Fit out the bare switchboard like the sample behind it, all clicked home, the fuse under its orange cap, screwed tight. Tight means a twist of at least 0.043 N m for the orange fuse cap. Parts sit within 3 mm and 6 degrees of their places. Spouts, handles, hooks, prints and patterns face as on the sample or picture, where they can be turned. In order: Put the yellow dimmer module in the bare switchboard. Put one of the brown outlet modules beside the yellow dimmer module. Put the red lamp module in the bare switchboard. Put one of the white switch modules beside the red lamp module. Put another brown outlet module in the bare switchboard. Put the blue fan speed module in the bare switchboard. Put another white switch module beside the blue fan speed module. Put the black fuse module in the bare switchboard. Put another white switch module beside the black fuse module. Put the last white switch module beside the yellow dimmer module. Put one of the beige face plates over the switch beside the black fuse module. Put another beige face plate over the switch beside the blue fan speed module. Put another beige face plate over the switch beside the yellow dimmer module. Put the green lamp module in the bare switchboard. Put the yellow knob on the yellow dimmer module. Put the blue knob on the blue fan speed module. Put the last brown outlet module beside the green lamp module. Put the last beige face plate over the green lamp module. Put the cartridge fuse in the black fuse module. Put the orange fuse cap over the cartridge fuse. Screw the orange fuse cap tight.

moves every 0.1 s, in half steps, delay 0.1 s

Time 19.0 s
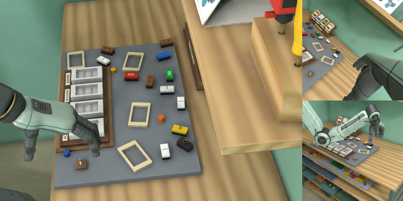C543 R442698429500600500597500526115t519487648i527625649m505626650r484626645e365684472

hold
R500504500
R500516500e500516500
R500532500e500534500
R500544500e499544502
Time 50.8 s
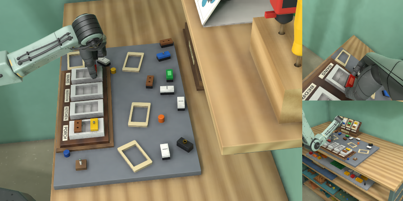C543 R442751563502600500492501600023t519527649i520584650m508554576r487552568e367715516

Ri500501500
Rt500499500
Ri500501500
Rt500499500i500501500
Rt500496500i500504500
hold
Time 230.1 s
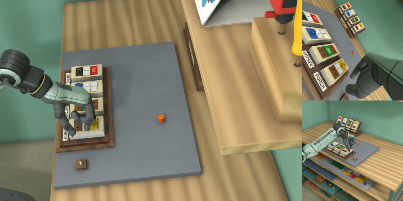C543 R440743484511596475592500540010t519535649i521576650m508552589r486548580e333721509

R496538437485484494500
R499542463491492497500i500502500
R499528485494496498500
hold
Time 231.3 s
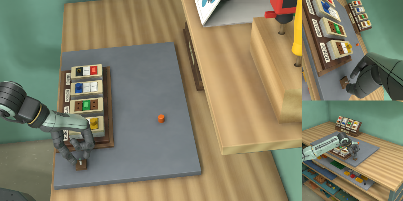C543 R440755472518593467587500550008t520537649i521575650m508552589r486548580e332721510

R500508500t500506499i500496500
R500506500t500506500
Ri500496500
Rt500503500i501496500
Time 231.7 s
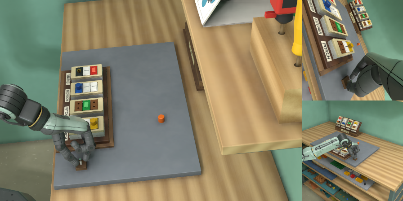C543 R440757472519593467587500550001t520542649i521572650m508552589r486548580e331721510

Rt500504500i501496500
Rt500505500i501496500
Ri500496500
Rt500501499i500499499
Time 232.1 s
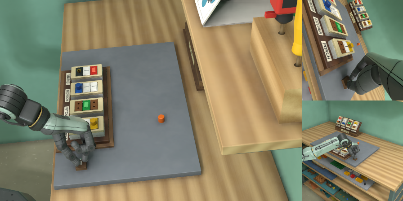C543 R440757472519593467587500550000t520545649i522568650m508552589r486548580e331721510

Rt500503498i500496498m500500498r500500498
Rm500500496r500500496
Rt500505499i500496499
Rm500500496r500500497
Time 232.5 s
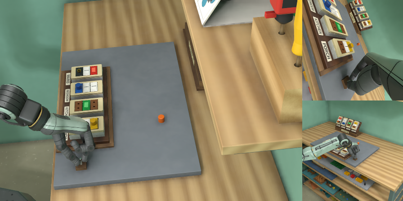C543 R440757472519593467587500550000t519546648i522567650m508552587r486549577e331721510

Rm500500497r500501497
R500496500t501504499i501496499
R500492500
R500486500
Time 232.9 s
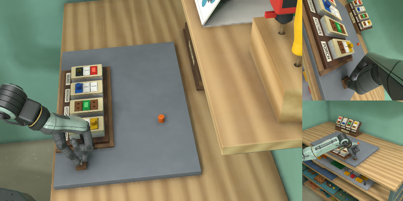C543 R440756472519593467587500550000t519546649i522568650m508552583r486549574e331721510

R499478502
R499464504
R500450513
R496438539500504500500
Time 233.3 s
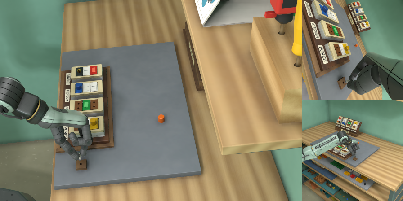C543 R440750472519593467587500550000t519546649i522568650m508552583r486550573e332721510

R493438570500506500500
R490460590500508500500
R490484596503508499500
R488498594503506499500
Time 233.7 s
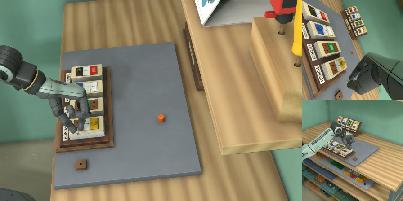C543 R438739488517593466589500545000t519546649i522568650m508552583r486550573e329721510

R490500590501506498500
R491502588501508498500
R491502588502508501500
R491502588502506501500
